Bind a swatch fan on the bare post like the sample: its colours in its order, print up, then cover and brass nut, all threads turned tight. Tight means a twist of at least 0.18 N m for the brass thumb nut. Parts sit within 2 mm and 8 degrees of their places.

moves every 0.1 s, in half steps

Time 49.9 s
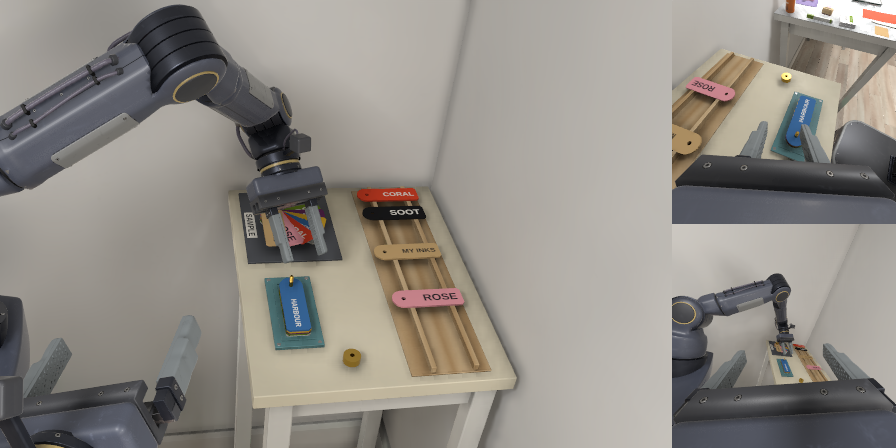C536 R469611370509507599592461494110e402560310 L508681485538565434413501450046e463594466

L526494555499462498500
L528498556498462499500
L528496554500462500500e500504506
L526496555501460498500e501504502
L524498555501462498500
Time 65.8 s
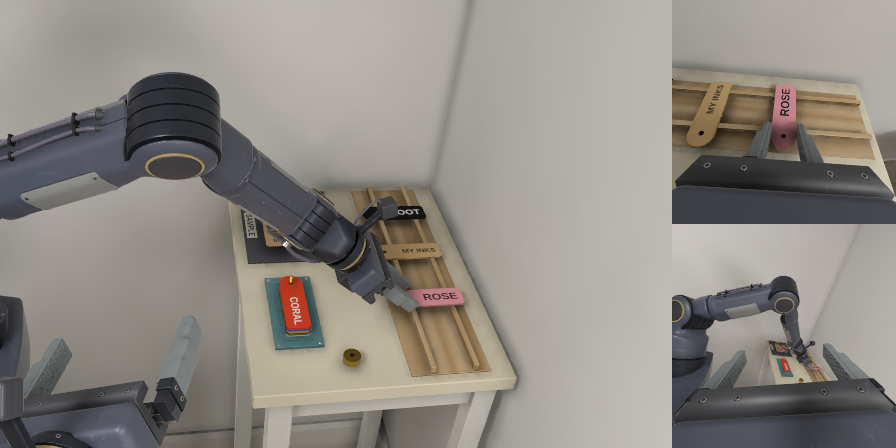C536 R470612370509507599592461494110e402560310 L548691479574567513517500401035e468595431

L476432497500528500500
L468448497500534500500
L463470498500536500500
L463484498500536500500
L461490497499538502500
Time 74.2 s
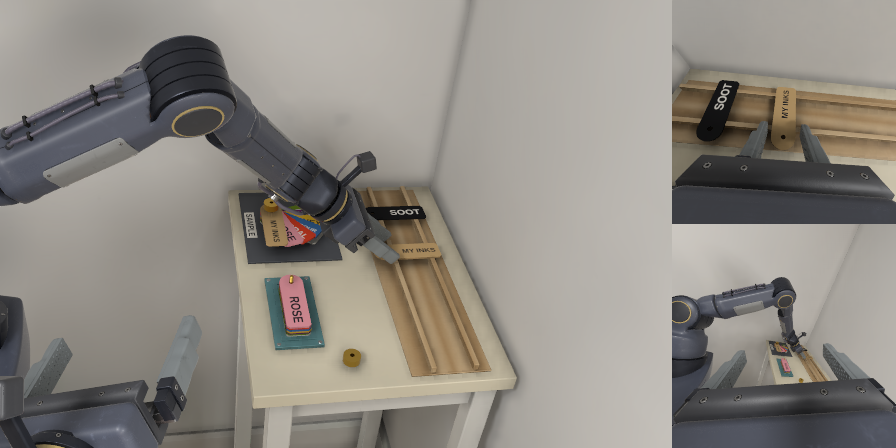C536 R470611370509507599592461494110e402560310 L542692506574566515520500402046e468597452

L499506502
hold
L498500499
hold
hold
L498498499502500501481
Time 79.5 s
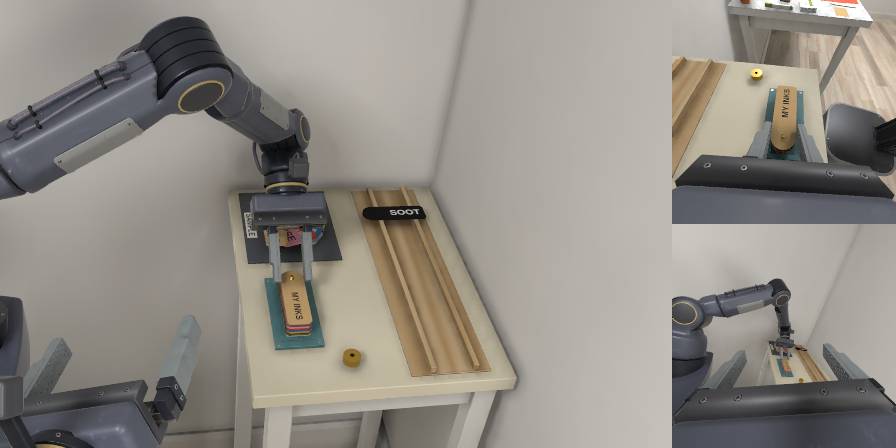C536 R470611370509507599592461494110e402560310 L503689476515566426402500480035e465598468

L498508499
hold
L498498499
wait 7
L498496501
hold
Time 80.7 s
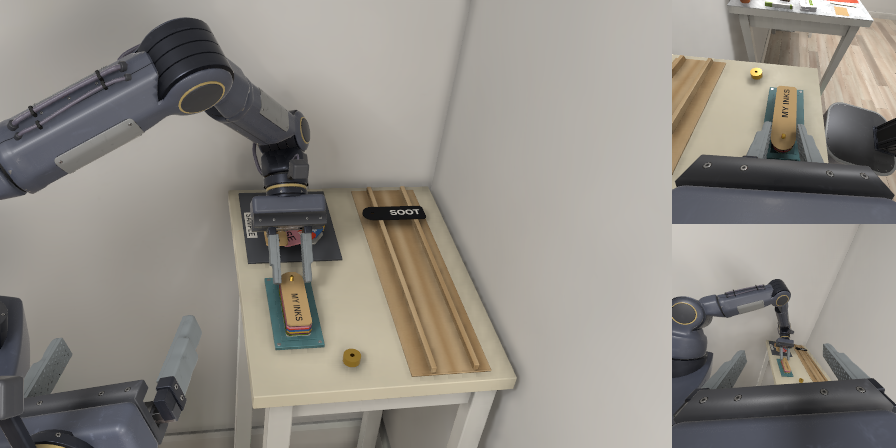C536 R470611370509507599592461494110e402560310 L503689477515566426402500480035e465599468

L498500501
L498502499
L498504499
hold
L498498499
hold
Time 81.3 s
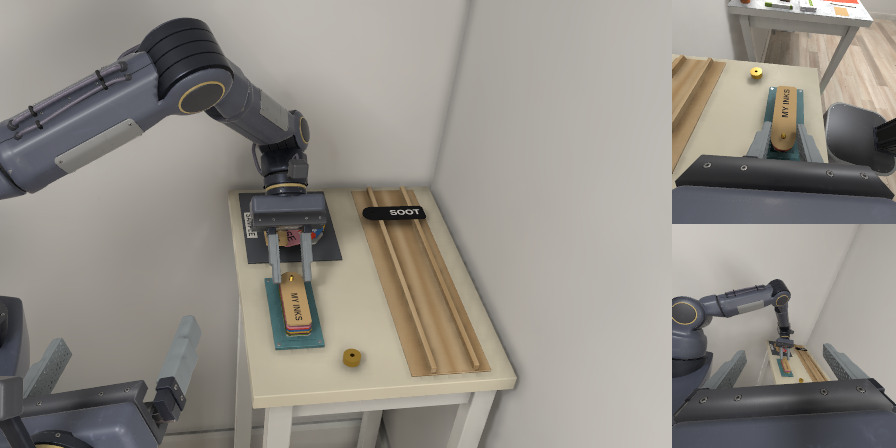C536 R470612370509507599592461494110e402560310 L503689477515566426402501480035e465599468

hold
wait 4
L499498498
L499496498
L499498498
hold
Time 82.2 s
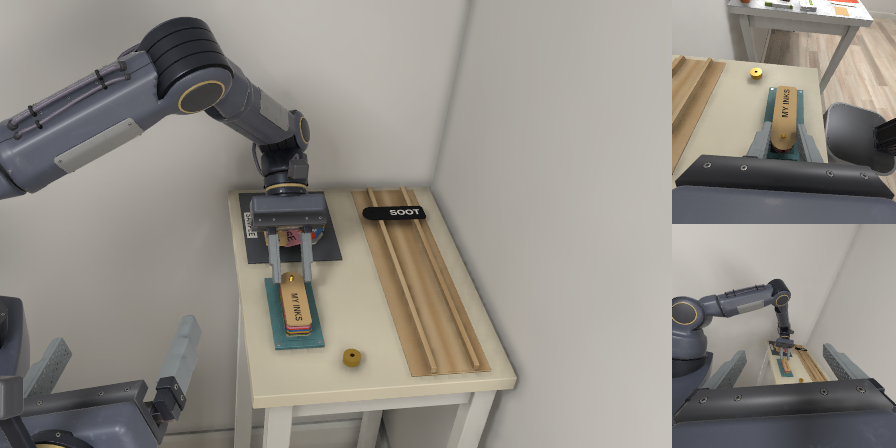C536 R469611370509507599592461494110e402560310 L503689477515566426402501480035e465599468

L498502499
L498504499
hold
L498498499
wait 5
L499500498
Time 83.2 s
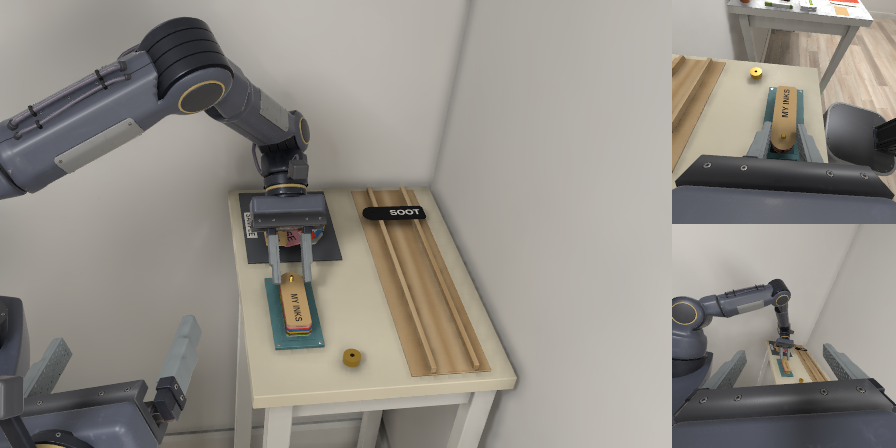C536 R470611370509507599592461494110e402560310 L503689477515566426402500480035e465599468

L499500496
L501500498
hold
L499498502
L499498504
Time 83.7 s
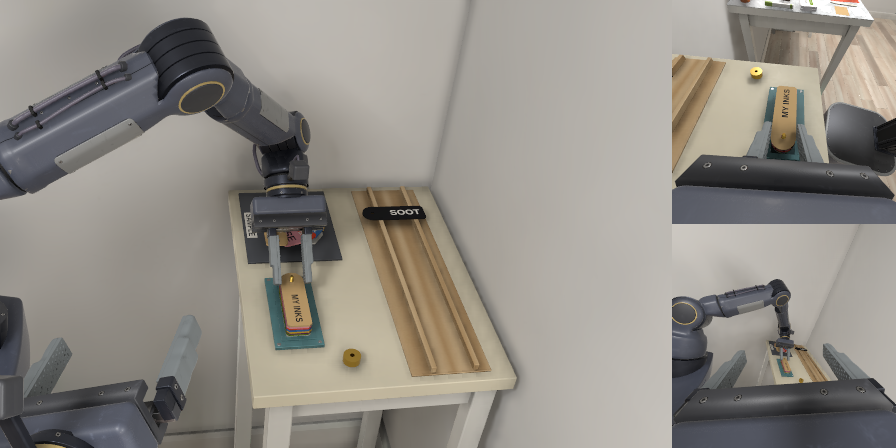C536 R469611370509507599592461494110e402560310 L503690477515566426402500480035e465599468

L495500503
L494500500
L494498498
L495498495
L500498494
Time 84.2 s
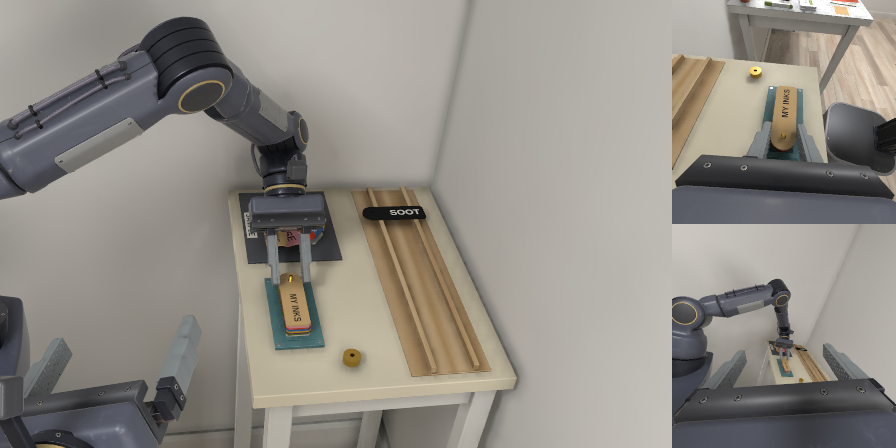C536 R470611370509507599592461494110e402560310 L502690477516566426402501480035e465599468

L502498494
L501498498
L500498500
hold
hold
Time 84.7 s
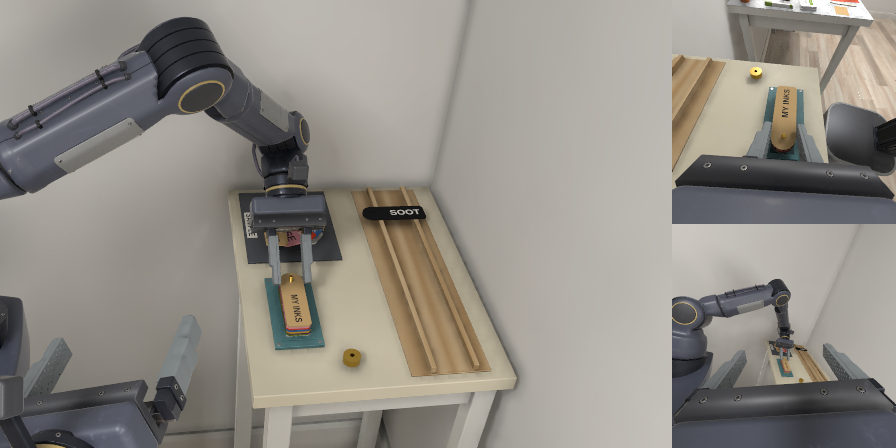C536 R470611370509507599592461494110e402560310 L503690476515566426402500480035e465599468

L498498501
hold
hold
L498500499
hold
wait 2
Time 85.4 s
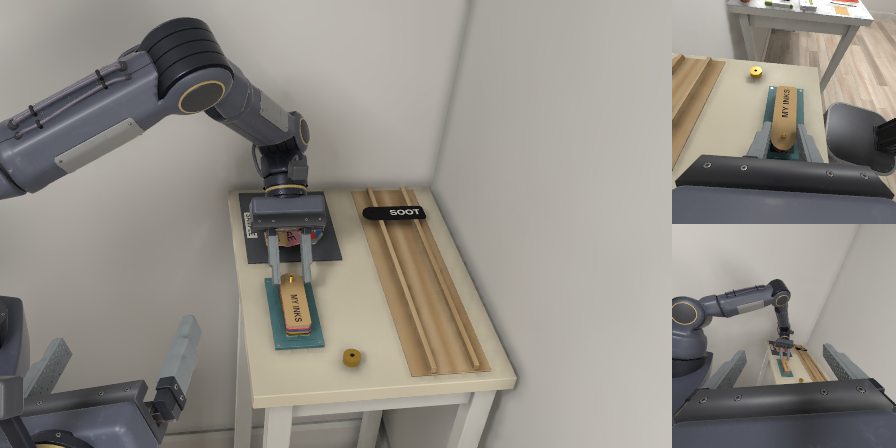C536 R470611370509507599592461494110e402560310 L503690477515566426402501480035e465599469

R509518519497500503460 L499500498500500500511
R524538540491500508460
R533548553491500510460
R532552557490502512500
R533556559488502511460 L498498499
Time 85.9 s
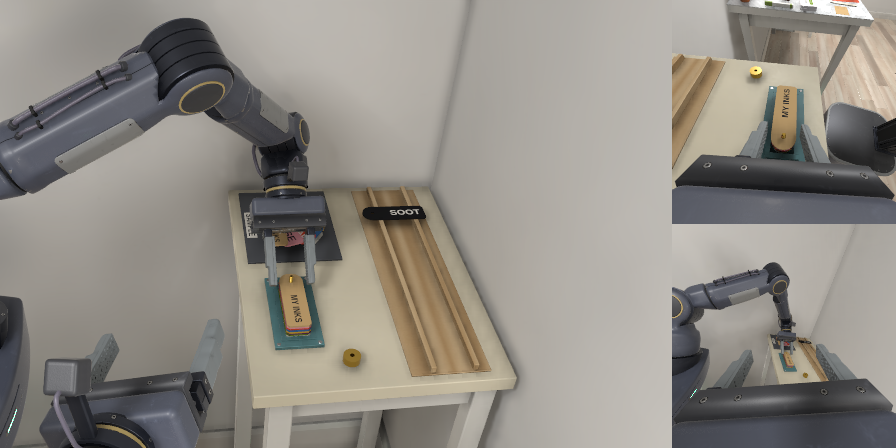C536 R476621380508514599595468496083e413562310 L503690476515566426402500480046e465599468

R534554557488502511460 L498494499502498501500
R534552557488502511460 L507476491509494505500
R534554557488502511460 L514462481516488509500
R532554555489502509467 L521466471524484511500
R534552555489502509500 L527482464527482514500
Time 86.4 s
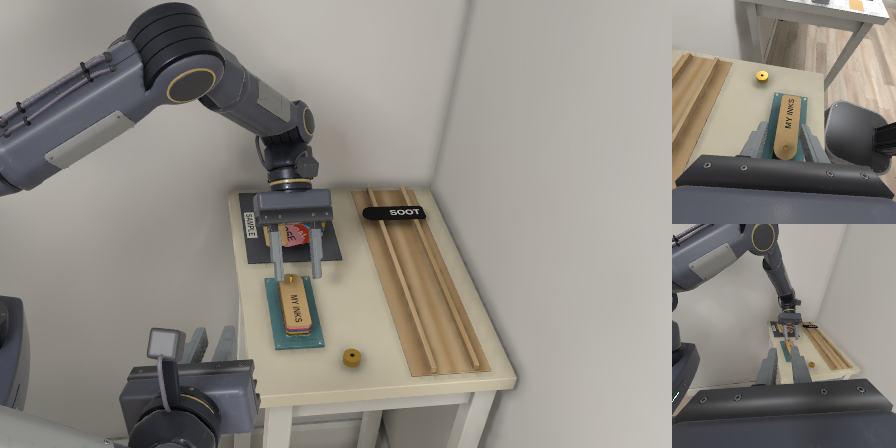C536 R486636396507525597598478498011e430567315 L506685473517574435404498472046e463591460

R534554557488502511500 L532494459529482515500
R534554557488502511500 L533500457529482515500e502486411
R534554557488502511500 L532502459529482516500
R534554557488502511500 L530502459531480517500
R534554557488502511500 L530502459529482515500
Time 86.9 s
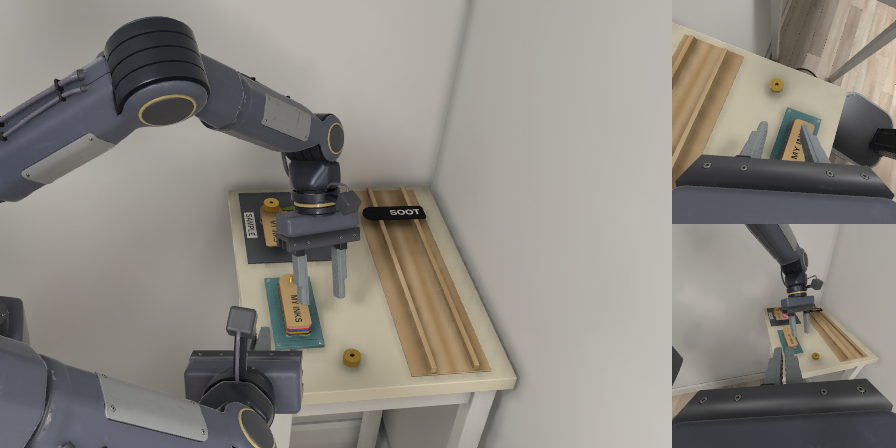C536 R496651412505535593599489499004e446576327 L515685462514591461411494455046e462587437

R534552557488502511500 L531502457529482515500
R532552555489502509500 L530502459529482515500
R531550552491502510500 L530502459529480515500
R524538540491502508500 L527506464527482514500
R516528532494502507500 L524510465525484513500
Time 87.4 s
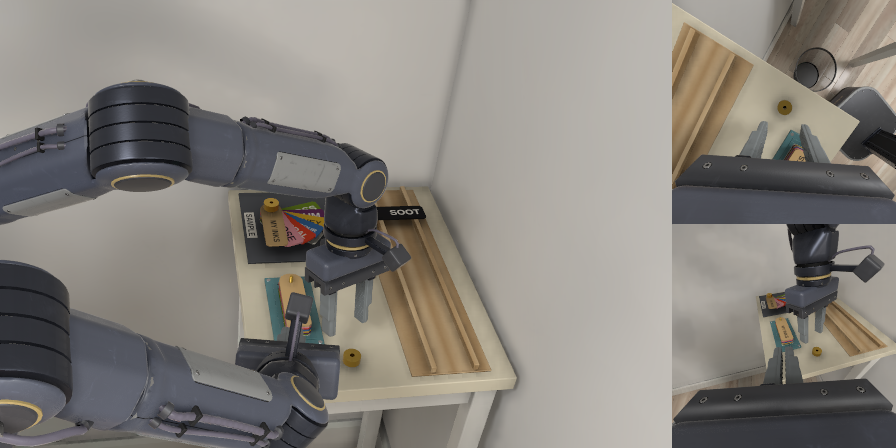C536 R505665426502544590600499499004e457585341 L523686451505599489421497439046e463594416

R508514517 L516518473520488510500
L510524480513492506500
L505516491
L501504498502498501500
hold
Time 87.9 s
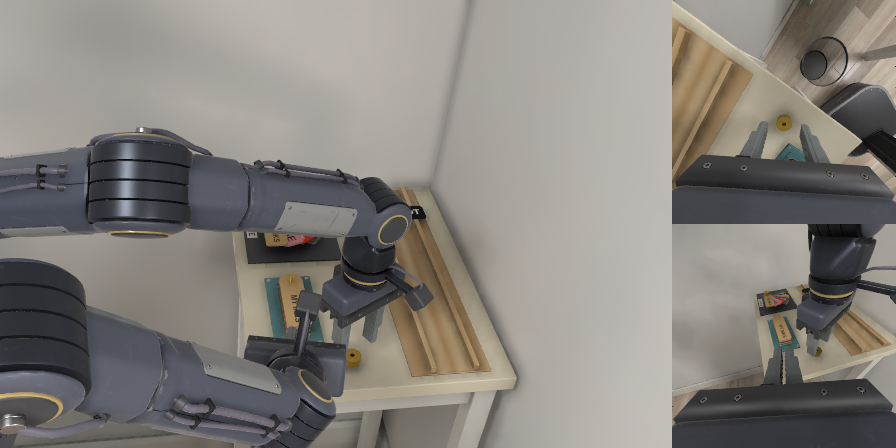C536 R506667429502545589600500498004e458587343 L526690447500600500425500434046e464601409

hold
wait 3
R498496499
hold
hold
hold
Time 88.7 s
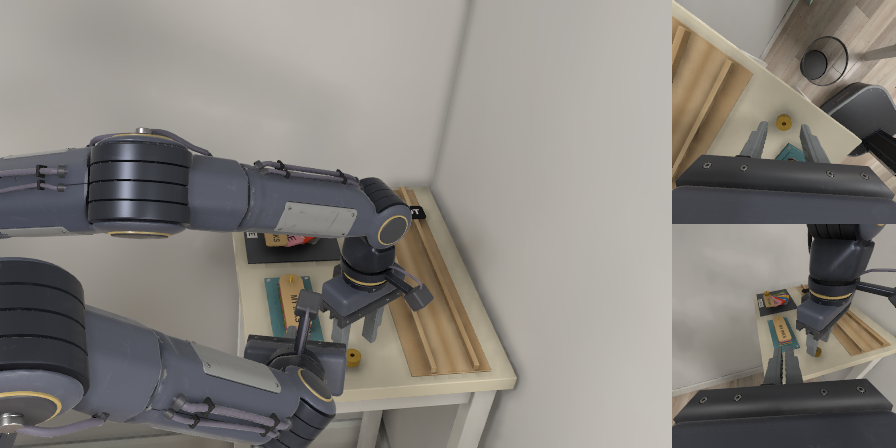C536 R506667428502545589600500498004e458587343 L526690447500600500425500434046e464601409

L498512499500500500496
L498524499e509522496
L498528499
L498524499
L498516499
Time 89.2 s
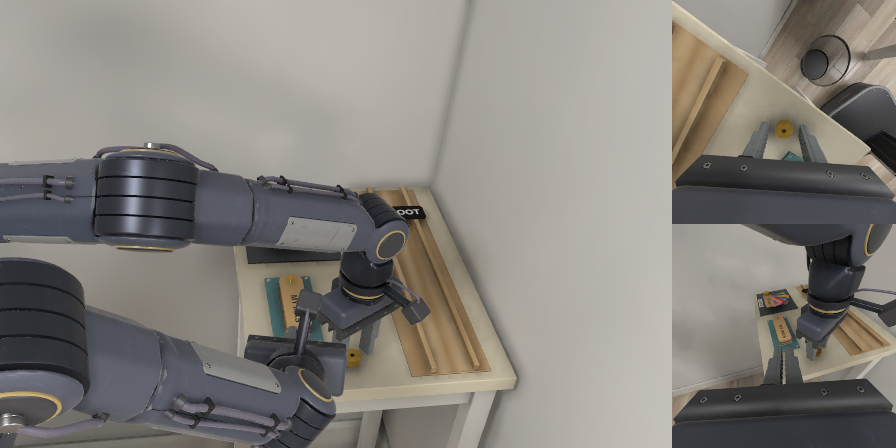C536 R506667428502545589600500498004e458587343 L526696447500600500425500433042e466605408

L498508499
hold
hold
hold
L498498499500500500473
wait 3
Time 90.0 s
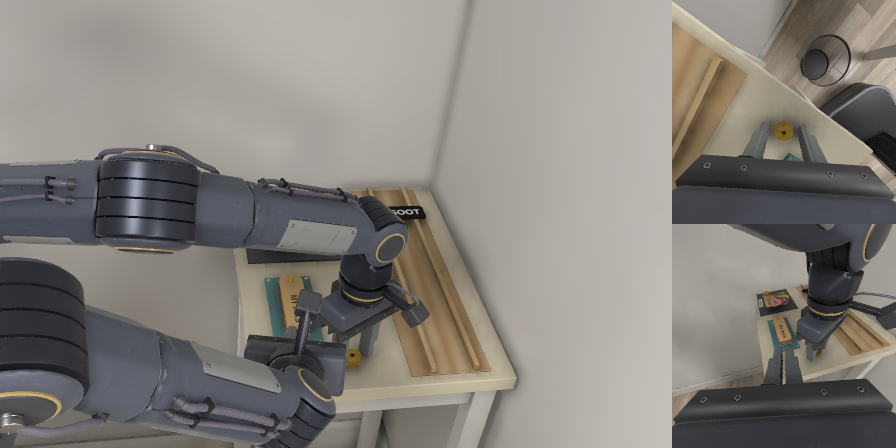C536 R506667428502545589600500498004e458587343 L526697447500600500425500433036e466606408

hold
hold
L498484499500494500500
L498462501500484500500
L494442507500476500500
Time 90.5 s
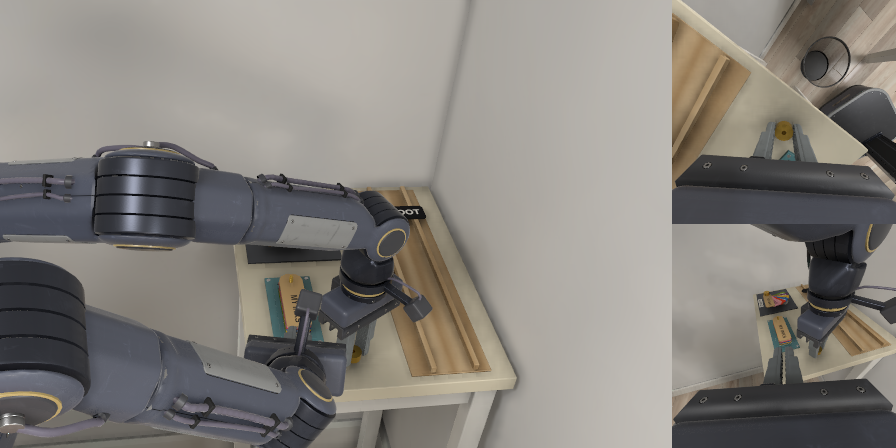C536 R506667429502545589600500498004e458587343 L526694447500600500429500430024e465604408

L484434518500470500500
L471444535500466500500
L459466551500464500500e492480506
L451484561500464500500e497488510
L448494564502466501500e502492515
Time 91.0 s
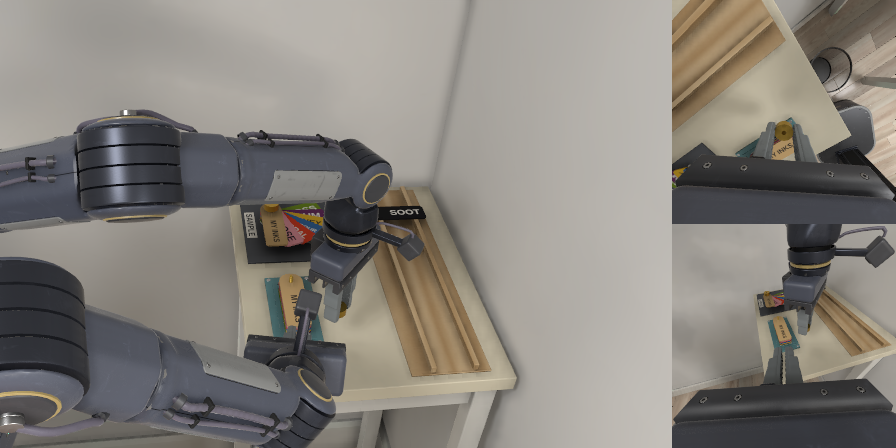C536 R506667429502545589600500498004e458587343 L518682458500600500454500411024e462597410

L448498566502466501500e503492520
L448500566500464500500e506494523
L451500563500466500500
L454502558500468500500
L465508542500476500500
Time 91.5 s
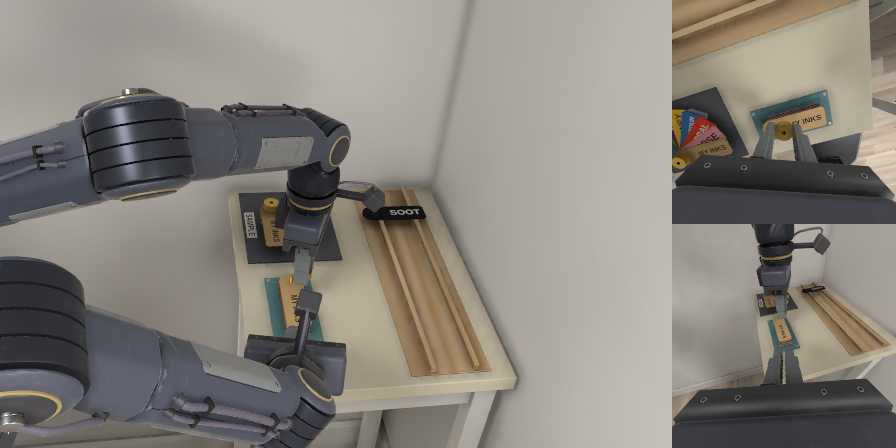C536 R506667429502545589600500498004e458587343 L506682475500600500484500401024e463594416

L475514530502482501500
L485514517502488501500
hold
R497504512 L498500499500498500500
R498514537
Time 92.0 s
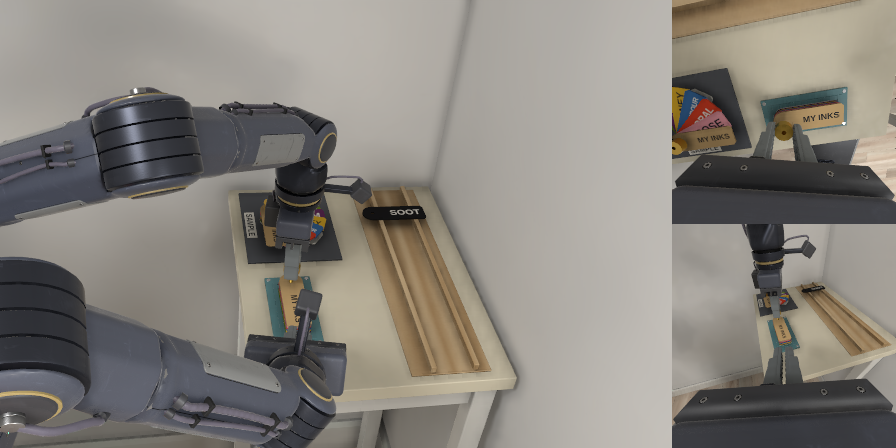C536 R506667429502545589600500498004e458587343 L502685479500600501494500400024e464595418

R498526564
R497532582
R498536589e516544567
R499538585
R498542574
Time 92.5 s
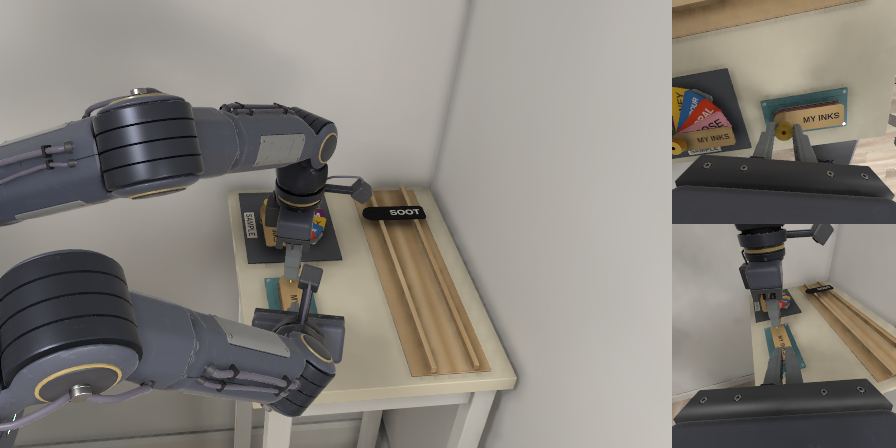C536 R506675448501545589600500498004e462597358 L503685479500600500494500400024e464595418

R497546562
R499540539
R499534525
R499520510
R498510501
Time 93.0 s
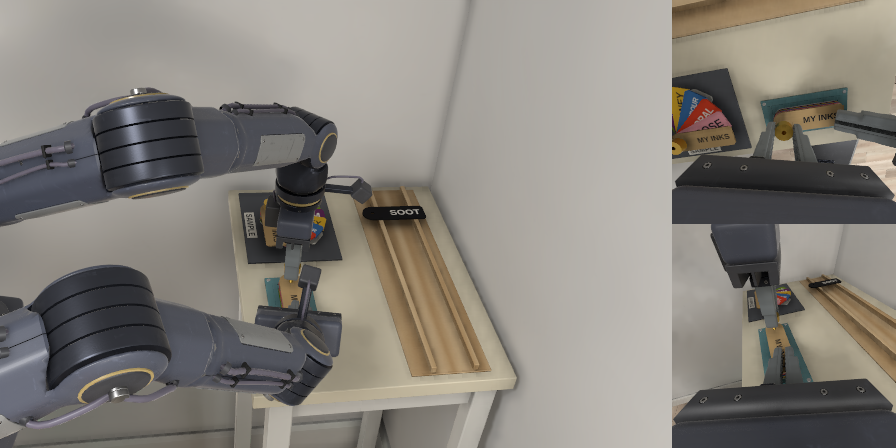C536 R506687461502545589600500498004e465608366 L503685479500600500494500400024e464595418

R499500498
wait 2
L498498499
L498500499
L498502499
L499506498
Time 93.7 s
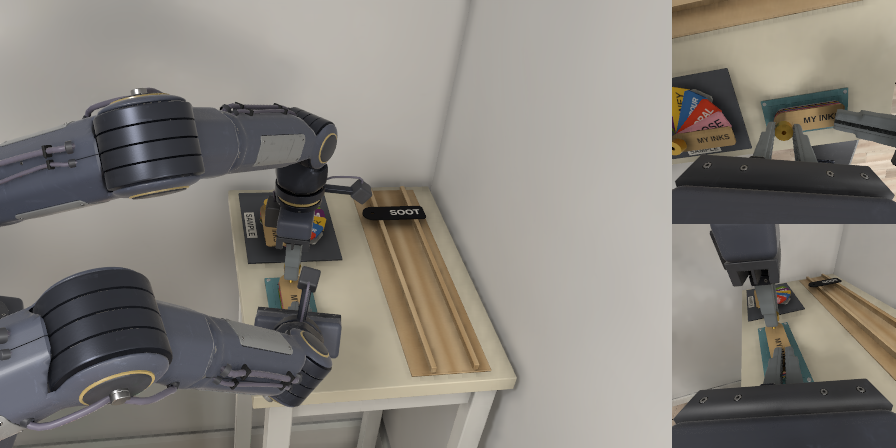C536 R507687461502545589600500498004e465608366 L503686480500600500494500400024e465596418

L499508498
L499508498
L498506499
L498506499
L498504499
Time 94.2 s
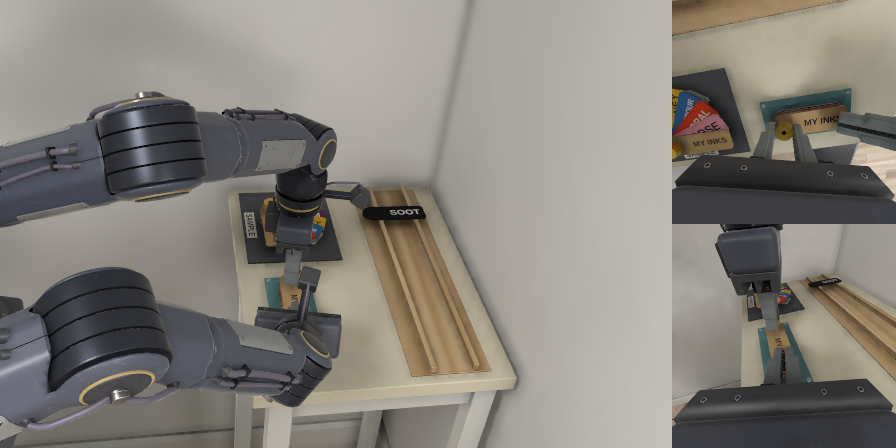C536 R507687461502545589600500498004e465608366 L503688480500600500494500400024e465597418

L499502498
hold
L498500499
hold
L498498499
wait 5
R498502499 L499498498501546498500
R498506499 L499498498501592498500
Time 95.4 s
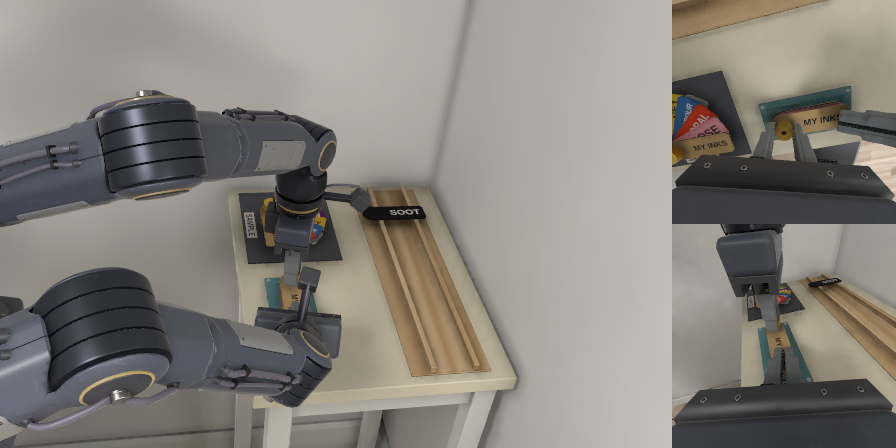C536 R507687461502545589600500498004e465608366 L503688479500600500481500402024e465595419

R499508498 L498498499500608500500e490472526
R499506498 L498498499500608500500
L498498499500610500500
R496502499 L498498499500608500500e487476530
L498498499500608500500
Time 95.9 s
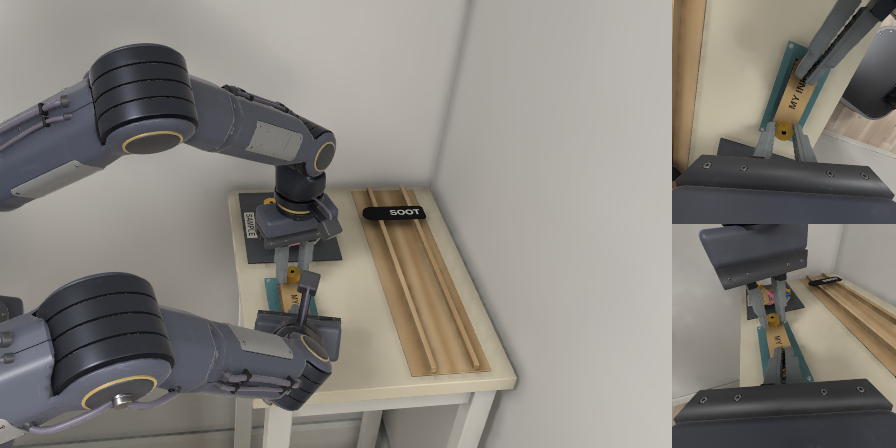C536 R507688461502545589600500498004e466609366 L502689480500600500406500465024e461587427

L499498498500610500500
L499498498500610500500
L499498498500610500500e488480536
L498498499500608500500
L498498499500610500500
